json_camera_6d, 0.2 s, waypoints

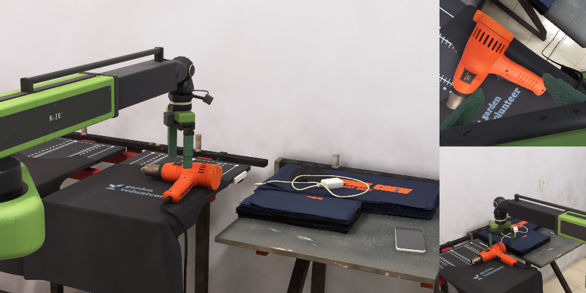R -114 34 2080, -3 96 26, 40 25 -88, 110. Camera 1558, 2 -97 -26
{"arm": {"position": [-0.114, 0.034, 2.080], "rotation": [0.914, -0.082, 0.398, 0.405, 0.251, -0.879], "gripper": 0.110}}

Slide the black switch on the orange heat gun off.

{"arm": {"position": [-0.109, 0.036, 2.072], "rotation": [0.911, -0.084, 0.403, 0.410, 0.250, -0.877], "gripper": 0.110}}
